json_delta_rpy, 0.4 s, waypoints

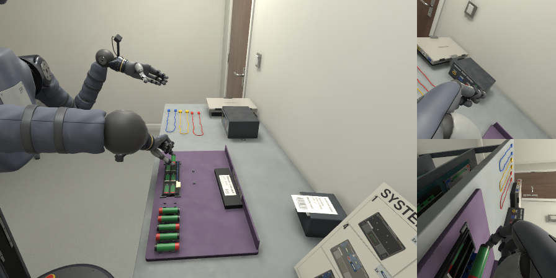R 524 138 56, 71 -9 -70, 13 99 0, 40, tips 15 10 124, 16 84 125, 7 45 63, -10 43 56, -22 42 51. L 482 340 327, 60 -69 -41, -73 -68 8, 96, tips 15 12 123, 21 -106 124, 4 -106 125, -13 -107 122, -28 -104 102. Camera 459 -713 566, 22 87 -44, 97 -22 4

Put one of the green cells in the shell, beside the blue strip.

{"right": {"position": {"x": 1.8, "y": 0.3, "z": -8.1}, "rotation": {"roll": 0.0, "pitch": 0.5, "yaw": 0.0}, "grip": 0.26, "thumb": {"thumb_x": 0.6, "thumb_y": 18.1, "thumb_z": -1.9}, "index": {"index_x": 1.1, "index_y": -17.8, "index_z": -2.0}, "middle": {"middle_x": 0.0, "middle_y": 0.0, "middle_z": -0.1}, "ring": {"ring_x": -0.1, "ring_y": -0.7, "ring_z": 0.2}, "little": {"little_x": 0.7, "little_y": -0.8, "little_z": 0.7}}, "left": {"position": {"x": 0.3, "y": 0.2, "z": 0.1}}}
